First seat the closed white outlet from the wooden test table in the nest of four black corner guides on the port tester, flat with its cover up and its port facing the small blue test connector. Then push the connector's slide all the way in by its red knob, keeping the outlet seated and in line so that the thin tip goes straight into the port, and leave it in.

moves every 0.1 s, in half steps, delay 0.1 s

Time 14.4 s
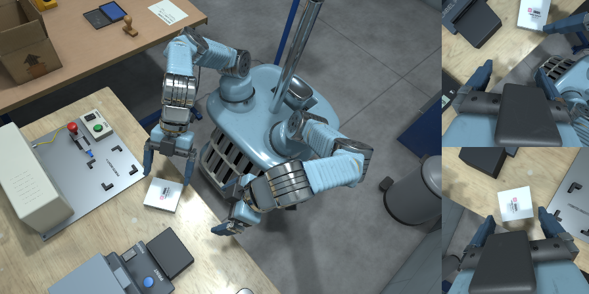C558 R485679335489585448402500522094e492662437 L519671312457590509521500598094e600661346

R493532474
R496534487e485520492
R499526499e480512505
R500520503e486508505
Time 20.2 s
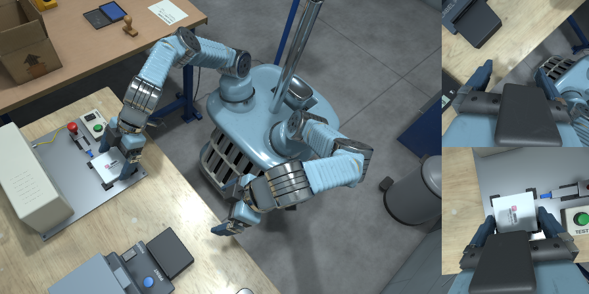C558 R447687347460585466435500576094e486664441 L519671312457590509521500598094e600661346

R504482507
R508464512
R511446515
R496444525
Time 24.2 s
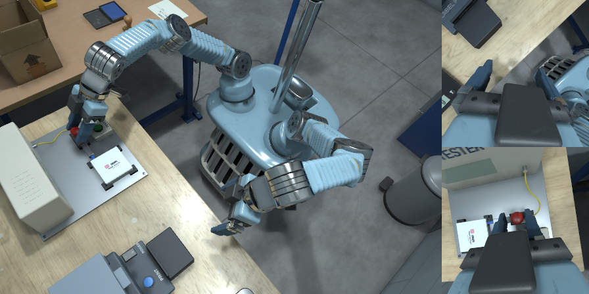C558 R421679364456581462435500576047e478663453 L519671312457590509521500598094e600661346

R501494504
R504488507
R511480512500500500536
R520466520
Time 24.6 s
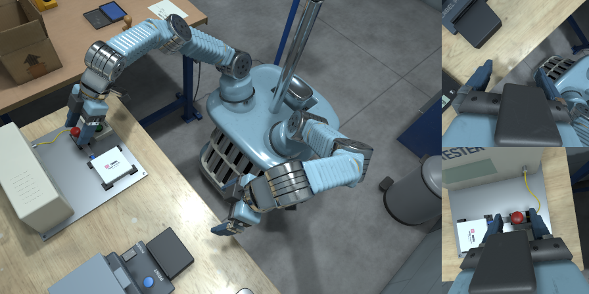C558 R421679364456581462435500576058e478662453 L519671312457590509521500598094e600661346

R531456529
R542456538
R547464544
R543472539
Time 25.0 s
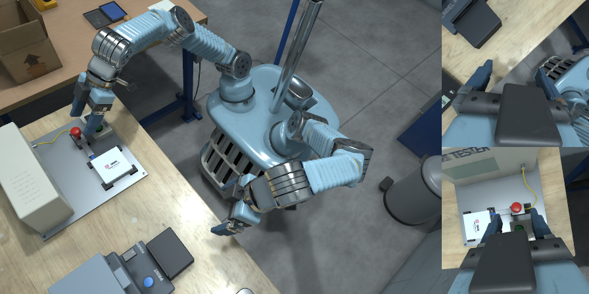C558 R426672368455581462435500576062e481657459 L519671312457590509521500598094e600661346

R535478533e505482536
R526484523
R515490516
hold
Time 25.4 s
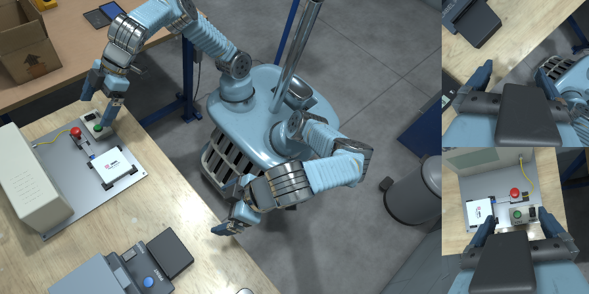C558 R434667375455581462435500576094e483652467 L519671312457590509521500598094e600661346

hold
R500496503
hold
hold
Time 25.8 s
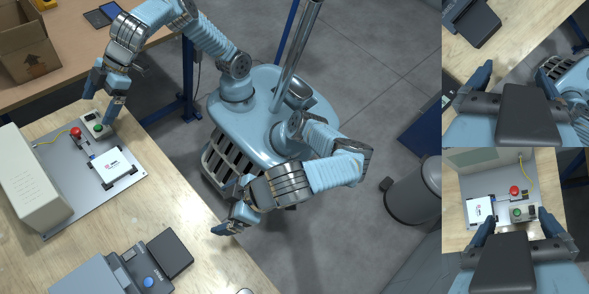C558 R435667376456581462435500576094e483652468 L519671312457590509521500598094e600661346

hold
hold
hold
hold
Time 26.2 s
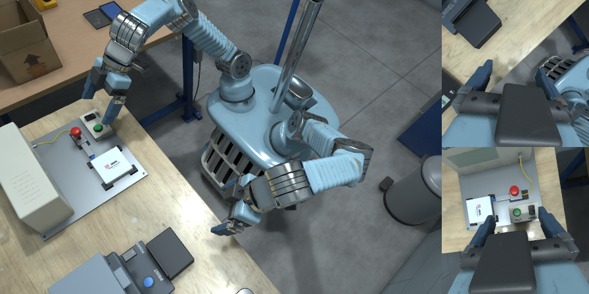C558 R435667376456581462435500576094e483652468 L519671312457590509521500598094e600661346

hold
hold
hold
hold
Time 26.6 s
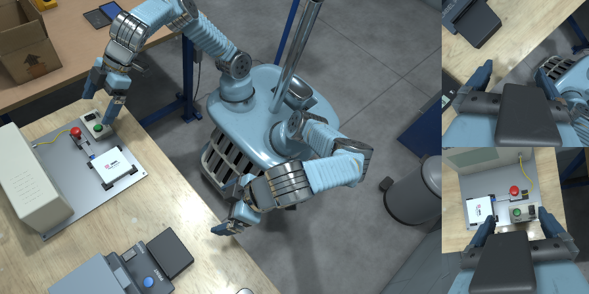C558 R435667376456581462435500576094e483652468 L519671312457590509521500598094e600661346

done
